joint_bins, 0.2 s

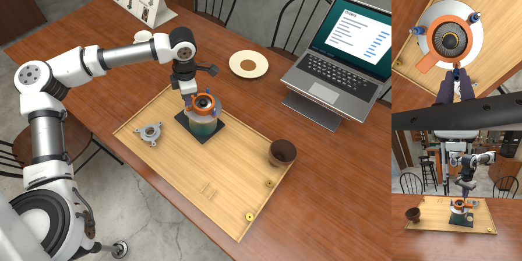R joints -62 103 83 101 75 94 -3, 727 87 930, -1 -1 -100, -60 -80 1, 12. Torso joints 556. Base. Camera 385 -250 1537, 38 34 -86, 64 -77 -2

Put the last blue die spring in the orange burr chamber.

128 128 128 128 128 128 128 0 128 128 128 128
